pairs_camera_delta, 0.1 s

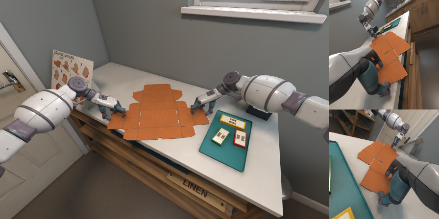R 213 24 824, -16 74 65, -99 -8 -15, 40, tips 23 16 144, 23 98 145, 8 54 93. L -282 46 797, 16 73 67, -98 17 6, 41, tips 23 -15 144, 22 -98 145, 8 -54 93. Base. Head -2 42. Camera 1465, 0 -75 -67

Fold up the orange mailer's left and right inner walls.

R: position x=-7 y=-12 z=-11 rotation rx=+0.2 ry=+1.6 rz=-1.8 grip=-3 thumb thumb_x=+0 thumb_y=+3 thumb_z=-1 index index_x=+0 index_y=+0 index_z=+0 middle middle_x=+0 middle_y=+0 middle_z=+0 | L: position x=+7 y=-13 z=-11 rotation rx=+0.0 ry=-1.7 rz=+1.9 grip=-2 thumb thumb_x=+0 thumb_y=-2 thumb_z=-1 index index_x=+0 index_y=+0 index_z=+0 middle middle_x=+0 middle_y=+0 middle_z=+0 | base forward=+0 left=+0 turn_left=+0.0
